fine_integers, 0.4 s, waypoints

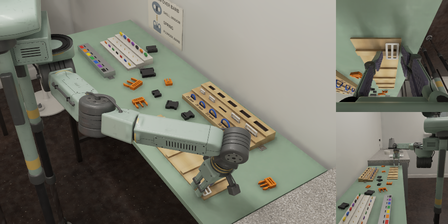R 598 -441 35, -13 39 -91, -95 -30 0, 41. Base. Camera 288 -1194 901, 20 77 -60, 97 -25 0
59756,-44145,3461,-23026,16864,4957,4114,0,0,0

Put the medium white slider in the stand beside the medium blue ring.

59730,-44243,3435,-23030,16864,4960,1912,-5,23,2
